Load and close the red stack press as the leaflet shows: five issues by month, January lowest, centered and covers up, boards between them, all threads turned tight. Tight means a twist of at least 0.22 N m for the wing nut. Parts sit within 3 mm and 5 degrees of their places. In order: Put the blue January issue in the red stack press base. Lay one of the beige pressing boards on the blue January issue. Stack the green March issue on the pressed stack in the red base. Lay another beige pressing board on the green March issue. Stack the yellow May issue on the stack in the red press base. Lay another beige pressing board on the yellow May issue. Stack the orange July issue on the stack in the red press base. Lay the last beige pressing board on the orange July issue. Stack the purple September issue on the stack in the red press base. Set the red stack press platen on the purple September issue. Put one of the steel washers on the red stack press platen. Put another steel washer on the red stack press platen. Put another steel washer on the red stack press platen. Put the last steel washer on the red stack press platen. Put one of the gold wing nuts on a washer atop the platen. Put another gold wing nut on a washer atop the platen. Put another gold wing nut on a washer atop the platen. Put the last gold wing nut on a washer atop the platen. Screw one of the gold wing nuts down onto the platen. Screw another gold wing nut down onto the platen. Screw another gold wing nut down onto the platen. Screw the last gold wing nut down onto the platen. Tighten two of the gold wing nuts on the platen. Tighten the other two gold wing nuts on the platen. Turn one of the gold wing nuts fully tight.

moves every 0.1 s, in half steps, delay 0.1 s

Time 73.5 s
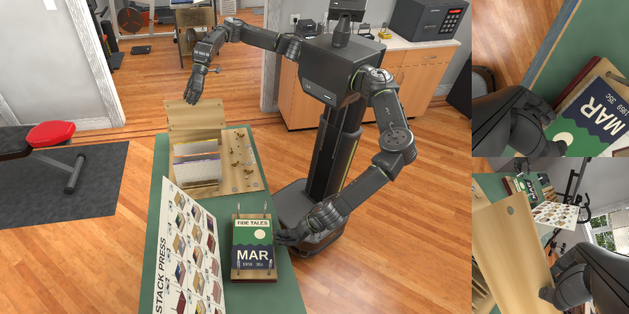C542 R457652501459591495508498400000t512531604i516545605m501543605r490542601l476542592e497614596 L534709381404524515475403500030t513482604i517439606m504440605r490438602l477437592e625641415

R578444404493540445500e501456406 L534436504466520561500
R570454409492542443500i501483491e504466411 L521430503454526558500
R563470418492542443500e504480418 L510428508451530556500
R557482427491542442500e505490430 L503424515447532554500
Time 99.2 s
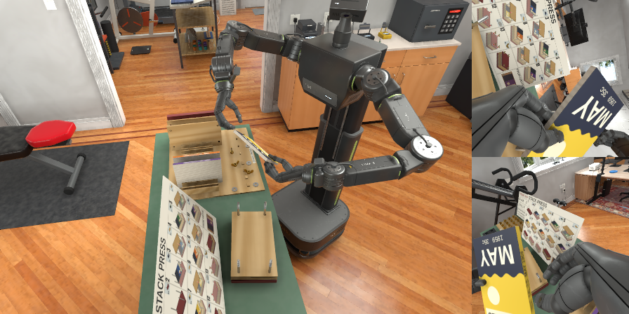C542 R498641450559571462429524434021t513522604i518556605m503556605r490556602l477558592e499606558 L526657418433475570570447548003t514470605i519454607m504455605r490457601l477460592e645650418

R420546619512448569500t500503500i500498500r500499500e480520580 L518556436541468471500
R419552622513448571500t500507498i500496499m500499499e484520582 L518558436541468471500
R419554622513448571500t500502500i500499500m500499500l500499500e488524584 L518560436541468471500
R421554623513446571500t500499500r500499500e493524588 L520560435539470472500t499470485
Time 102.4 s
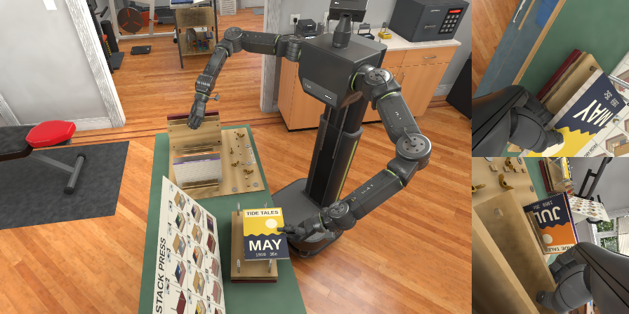C542 R450694517450586492516500401014t513526604i518553605m503553606r490553602l477556592e498630606 L535704382401496510505400507003t512471605i518455606m504455605r489456602l477457591e635648417

Ri500496500l500494500 L502534503500500493500t500501500i499499500m500499500r500499500l500499500
Rt500505500i500495500m500495500r500495500l500494500 L501518502499500496500i496497501m500498500l500499500
Rt500505500i500495500m500496500r500495500l500494500 Lt500501500i499498500m500498500r500498500l500497500
Rt499500500i500495500m500501500r500495500 Lt500502500i499498500m500497500r500497500l500497500
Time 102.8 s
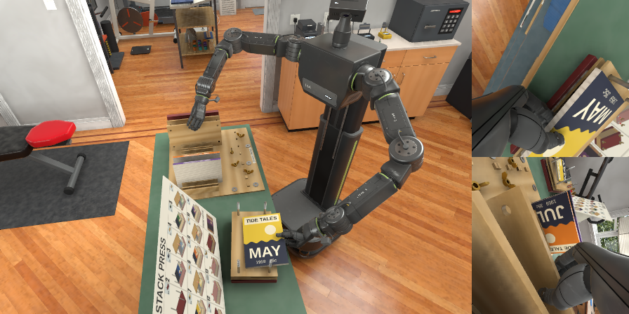C542 R450696517450586492516500401005t513530605i518549605m503547605r490548602l477549592e498630606 L535711382401501511500400506007t512473605i519453607m504454605r489455602l478457591e632650417

Ri500495500m500501500r500495500l500497499 Lt500505499i500494499m500495500r500494500l500495500
R501496502t501509497i500497499m500497499r500499500l500497499 L501498502501500497500t500508499i500488499m500490500r500491500l499489501
R501492502t503522492i499493497m500494498r500498499 L499498503502500492500t500509499i499484497m500489500r500487500l499488501
R501476502t504531485i499488493m501491496r500497498l500498500 L497496502502500482500t500505500i499488498m500490500
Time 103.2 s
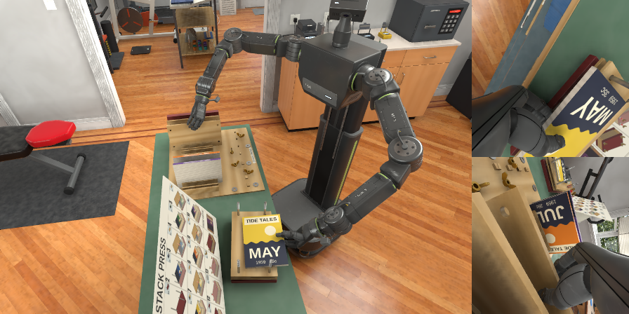C542 R451695517450586492516500401004t512529605i518545606m503547605r489544603l477544592e498630606 L535712382401502511499400506017t512477605i518447606m504448605r489449602l478451591e632650417

R501458502t504531484i499486493r501495498l501499500 L494496502506498472500i500496499l500493500
R503434501i499485493m501491496l502498500 L494496502506498465500i500502501m500498500r500497500l500494500
R503414501t503529485l502498499e504468507 L496498501507498460500r500499500
R503394501499500498500 L500500500506498462500m500501500
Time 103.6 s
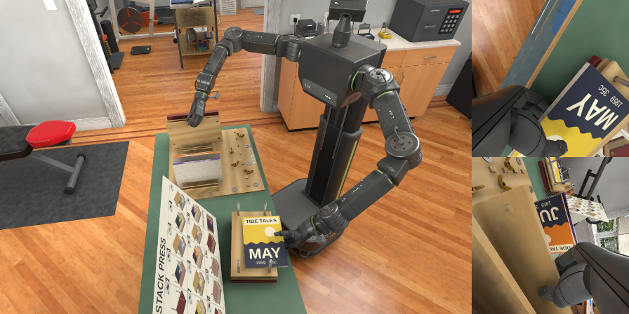C542 R450690517450586492516500401000t513532604i519545605m504546605r490545603l477543592e498629607 L533712382402515511485401504032t512482605i518437605m503438605r489439602l477439592e627644416

R503382501l500499500 L507502500504498466500
R503374501 L524502504504498476500
R504376502 L539500505
R504396502 L543498508501500494500
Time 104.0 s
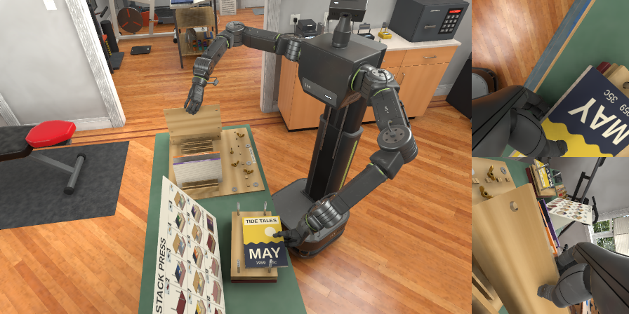C542 R450671517451587492516500401000t514532604i521546605m504545605r490544602l477541592e500623609 L535713382407534510466406500030t512482605i517439605m504439605r489439602l477437592e621638415

R504422502 L538500506
R503454501i496484492l501499499 L522498505
hold
hold
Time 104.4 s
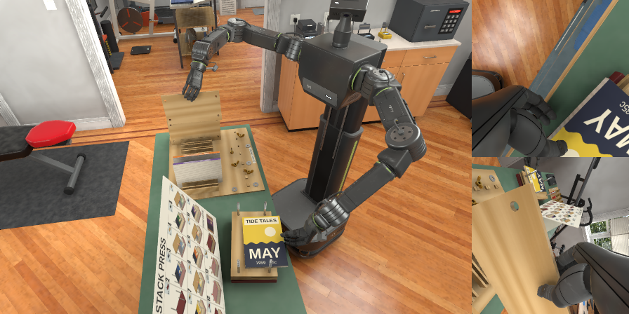C542 R451656517451587492516500401000t514533604i519546606m504545605r490544602l477541592e500619609 L541713382407536510463407500030t512482605i517439605m504439605r489439602l477437592e626636415

hold
Rt500526487l499501501
hold
Rt499525487i503481491
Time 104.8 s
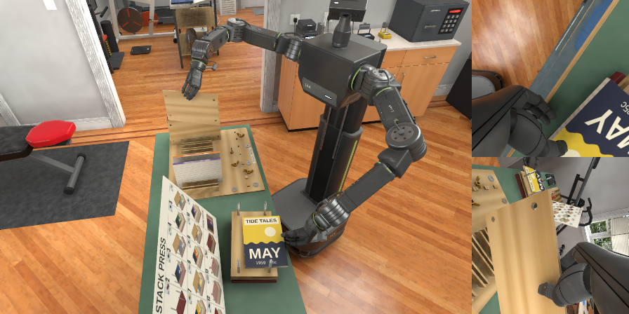C542 R450656517451587492516500401000t515535604i514548606m504544605r490541601l478541591e500619609 L541713383408537510463407500030t512482605i517439605m504439605r489439602l477437592e626636415

hold
R502500499 L503498501
hold
R503498498t498525487i500480491m500492495r500498499 L503498501
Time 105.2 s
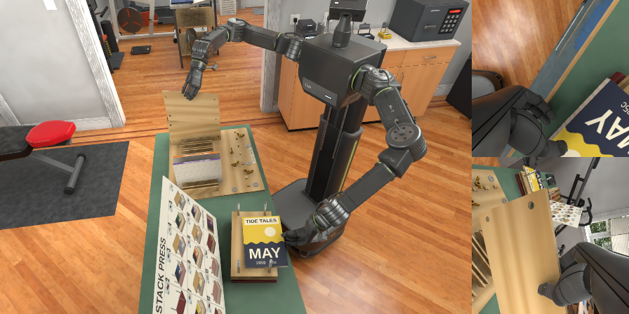C542 R450656517451587492516500401000t515535604i516548606m504545605r490541601l477541592e500619609 L541713383408537510463407500030t512482605i517439605m504439605r489439602l477437592e626636415

hold
hold
hold
Rt497526486i498482491m501492496 L502490499500502500500
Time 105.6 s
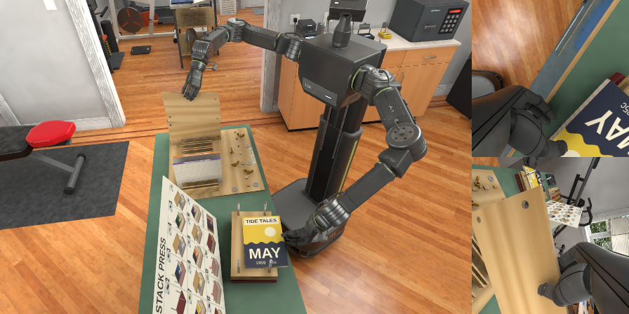C542 R451656516451587492516500401000t515534604i519547606m503545605r490542602l477541592e500619609 L541713382408537510463407500030t512482605i517439605m504439605r489439602l477437592e626636415

L501482497502504499500
L501472494502506499500
L498468494503508498500
Rt496526487i500481491r501496498 L490474495
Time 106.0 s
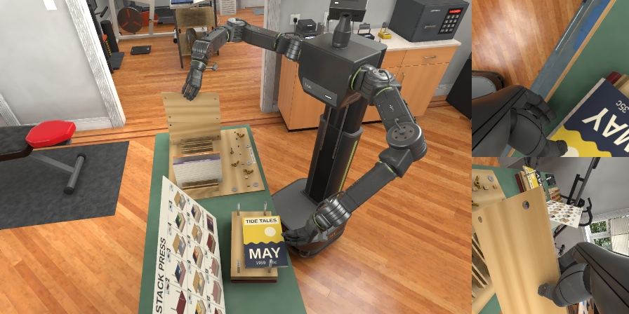C542 R451656516451587492516500401000t514534604i517547606m504545605r490542601l477541592e500619609 L541711382408537512463407500030t512482605i517439605m504439605r489439602l477437592e626635415

L479482497
L467492500500502500500
L458496498
L457498500
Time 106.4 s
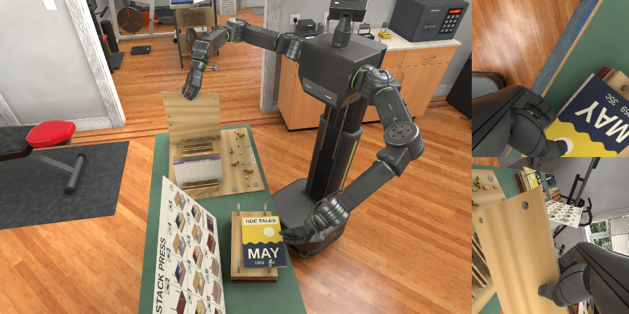C542 R451656516451587492516500401000t514534604i516547606m504545605r490542601l477541592e500619609 L538708381409538515462407500030t512482605i517439605m504439605r489439602l477437592e623635415

L463500498
L474500500
L485498503
Li501500500
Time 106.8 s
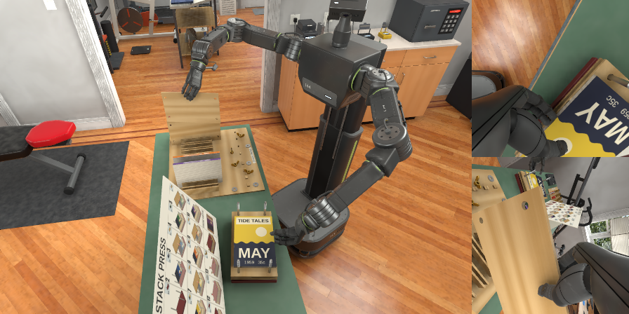C542 R450656516451587492516500401000t514534604i516547606m504545605r490542601l477541592e500619609 L531708380409538516462408500030t512482605i517439605m504439605r489439602l477437592e616637416

Rt495526487r500497499
hold
hold
R511494488498504494500e496490486 L511494502499498510500
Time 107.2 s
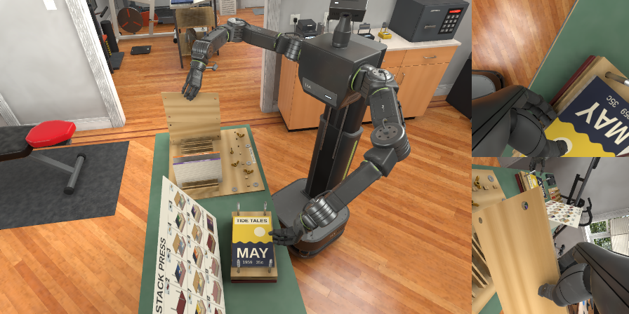C542 R451656516451587492516500401000t514534605i516547606m504545605r490542602l477541592e500619609 L530708381409538516462407500030t512482605i518439605m504439605r489439602l477437592e616637416

R525490469498510487500r501496498e492482474 L521486503500498522500
R546482439497520473500e485472448 L538474506498498537500i499501500
R565476412495528463500e482468428 L548462507493500552500
R577472395494534454500e481462409 L549454506484506560500
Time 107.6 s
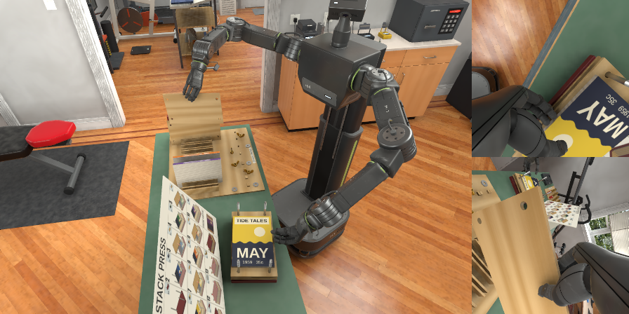C542 R454655512457590493510498401000t514533605i516547605m504545605r490542601l477541592e499616605 L532706381405528515472404500030t512482605i518439605m504439605r489439602l477437592e623637415

R582472387492538448500e485462400 L541448504474514562500
R579472391491540446500e490464401 L527444504463524560500
R574474397492540443500 L516442506452530558500i500499500
R567476406491542442500 L507438510448532556500
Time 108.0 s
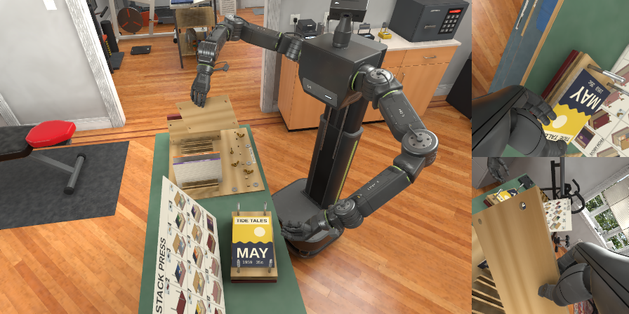C542 R468651493484599496487494401000t514533605i516547605m504545605r490542601l477541592e496610590 L539697382402496520507401513030t512482605i517440605m504439605r489439602l477437592e640644416

R563478414491542442500t494526486l500499500 L503434519446534552500t500498500i500501500r500501500l500501500
R561482417491544442500 L495420537447532547500t500499500m500501500e514516507
R560480420491544442500 L489406557448532541500t500498500i500502500m500502500r500502500
R558482421489544440500e507496433 L483392576447532537500t500495499i500502500m500501500l500502500
